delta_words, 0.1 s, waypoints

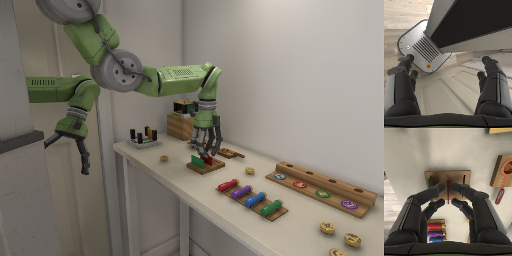R 52 312 813, 0 100 0, 78 0 63, 10, tips 18 -12 147, 18 13 147, -18 15 147, -18 -14 147. L -396 319 705, -19 85 -49, -81 -41 -41, 126, tips 18 74 147, 18 -74 147, -18 -74 147, -18 74 147. Base. Camera 370, 0 27 96, 100 -1 0

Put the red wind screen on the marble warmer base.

R left 1 down 7 away 1 tipaway 0 close 7t500503500i500497500m500497500r500503500 L away 1 tipaway 0 B500499500
